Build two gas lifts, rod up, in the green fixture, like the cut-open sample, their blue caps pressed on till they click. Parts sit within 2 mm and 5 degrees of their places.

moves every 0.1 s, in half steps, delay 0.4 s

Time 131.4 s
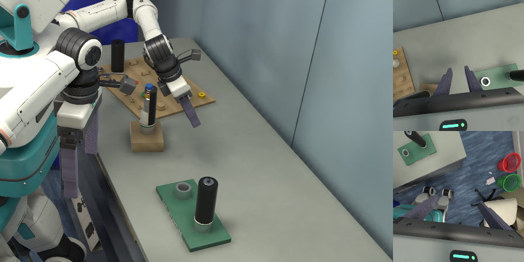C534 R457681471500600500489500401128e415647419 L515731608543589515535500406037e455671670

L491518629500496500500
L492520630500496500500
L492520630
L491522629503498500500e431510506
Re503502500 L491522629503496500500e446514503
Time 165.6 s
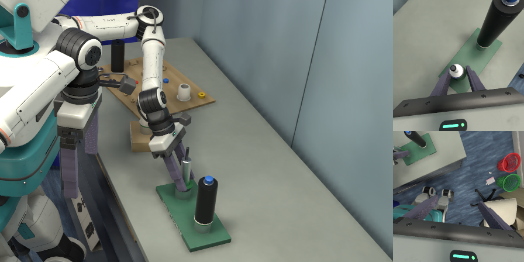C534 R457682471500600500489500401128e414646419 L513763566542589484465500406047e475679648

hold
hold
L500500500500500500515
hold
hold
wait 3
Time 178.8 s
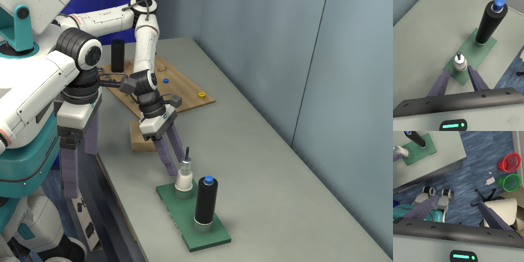C534 R457681471500600500489500401128e414646419 L505749573543589484465500406057e469673657

L551490621
L551494621503500500493
L547494623503500500489
L539492624
L529490626501498498497
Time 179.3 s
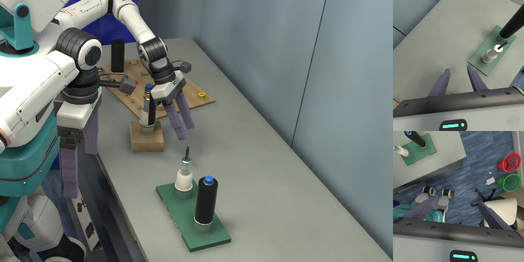C534 R457682471500600500489500401128e414646419 L512742605542589484466499406054e442674678

L519488629
L508490630
L501490629
L498488630
L498488630
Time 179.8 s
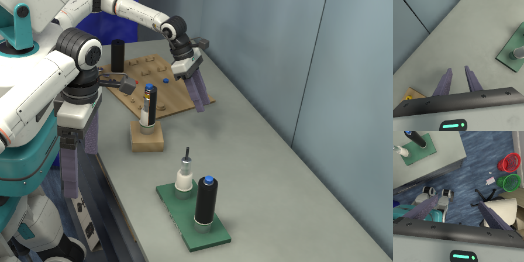C534 R457681471500600500489500401128e414646419 L525739643543589484466500406040e425677683

L498492630
L502508628
L508528620
L510562596502498501500
Re500502500 L510594567e551502488
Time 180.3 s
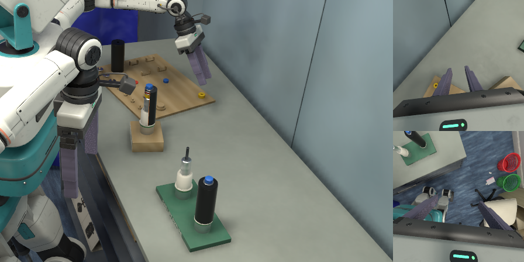C534 R457681471500600500489500401128e414646419 L525736679543589484466500406040e421677684

L507604539
L505594522
L498574509503500500500
L499546502
L500524500
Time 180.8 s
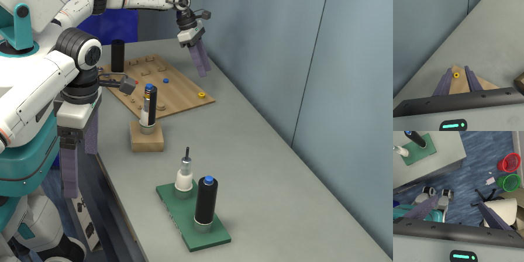C534 R457682471500600500489500401128e414646419 L526749704542589483466498406040e431678682

L501510498
hold
hold
L500500500
hold
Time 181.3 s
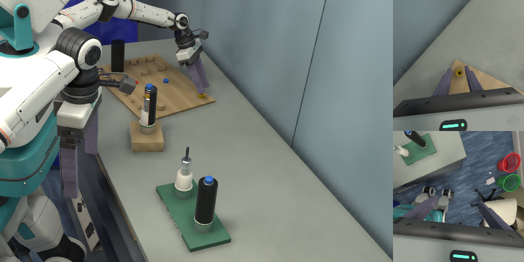C534 R457681471500600500489500401128e414646419 L527766707543589485467500406040e437681680

L500502500
L500512500
L500522500
L500522500
L498518499
L498514499
L500510500
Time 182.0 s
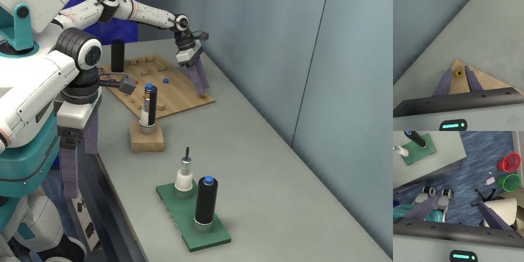C534 R457681471500600500489500401128e414646419 L527768707543589485467500406040e438682679

hold
hold
L500500500500500500477
hold
hold
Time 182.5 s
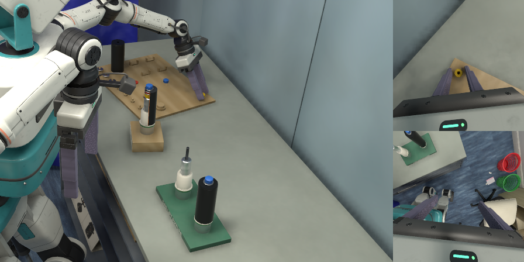C534 R457681471500600500489500401128e414646419 L527772706543589485467500406040e439684679

hold
hold
hold
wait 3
L500500500500500500492
hold
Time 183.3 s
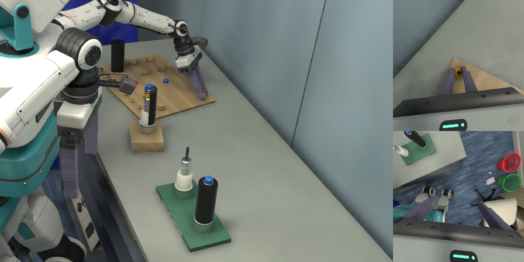C534 R457681471500600500489500401128e414646419 L527772706543589485467500406024e439684679

hold
L499484494
L500464484
L496450461
L493442432
L492438411
L491438397
L490442389
L490446386
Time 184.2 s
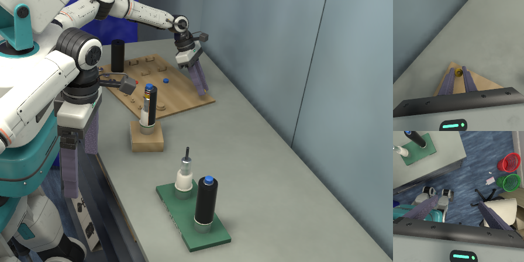C534 R457681471500600500489500401128e414646419 L526764700543589485467500406024e434680681

L488450385
L488454385
L489458383497502500500
L490460382
L489460380499502502500
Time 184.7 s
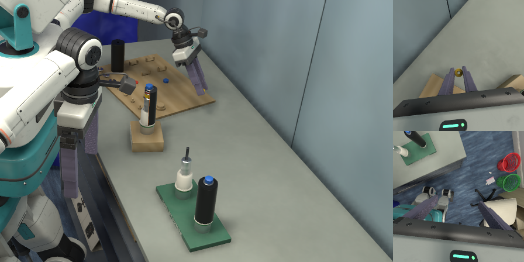C534 R457681471500600500489500401128e414646419 L523747671543589486467501406024e420678684

L488462382
Re502500501 L490464382e551480488
L490466382
L489466380
L487470379497502500500
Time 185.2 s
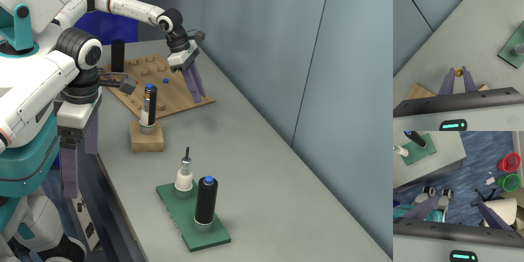C534 R457681471500600500489500401128e414646419 L520735638543589485466501406024e423677684

L487472379e579462456
L487474379e584460447
L489476377e588462432
L489484380e583466426
L490490392e571468421
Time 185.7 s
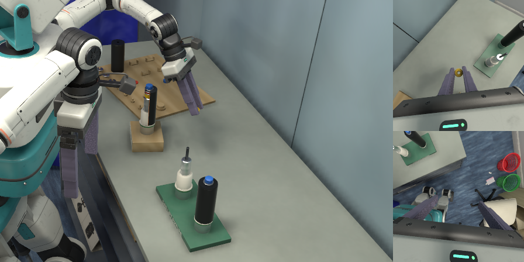C534 R457682471500600500489500401128e414646419 L516726602543589485465500406024e446668675

L490498407
L494510438
L496520466
L499524486
L500522497
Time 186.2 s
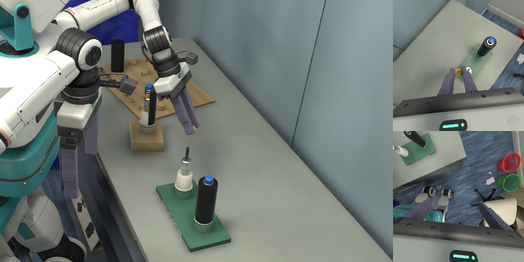C534 R457682471500600500489500401128e414646419 L513722571543589485465501406024e468659654

L500512500
hold
L500500500
hold
L500502500
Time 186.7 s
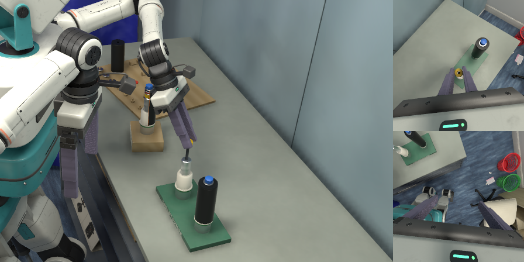C534 R457681471500600500489500401128e414646419 L513727566543589484465500406024e471661651

L500508500
L500514500
L500522500
L500530500
L500536500
L500538500
L500530500
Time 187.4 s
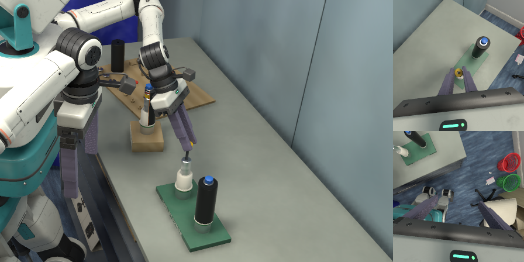C534 R457681471500600500489500401128e414646419 L513730566543589484465500406024e471662651

L500518500
L500508500
hold
hold
L500502500502500501515
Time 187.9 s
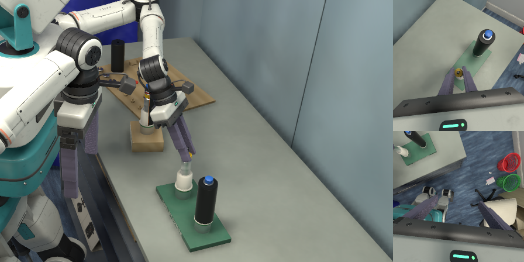C534 R457681471500600500489500401128e414646419 L513738566543589484465500406024e473666650

hold
hold
hold
hold
hold
hold
